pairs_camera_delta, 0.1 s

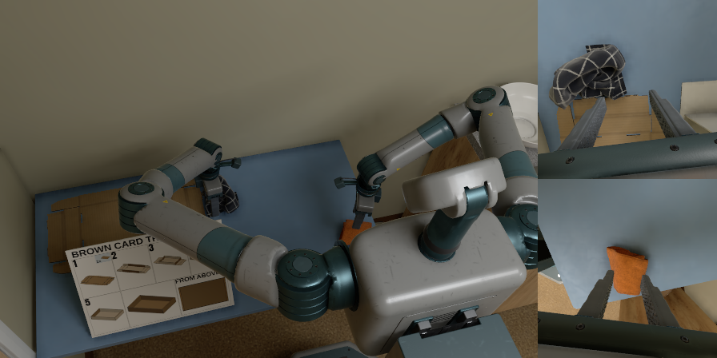R 277 123 1681, -4 57 82, 13 -81 57, 46. L -184 75 1717, -4 57 82, 33 78 -53, 74. Base. Camera 1550, 4 -57 -82

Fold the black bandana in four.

R: position x=+0 y=+0 z=+0 | L: position x=-2 y=+6 z=+12 grip=-40 | base forward=+0 left=+0 turn_left=+0.0
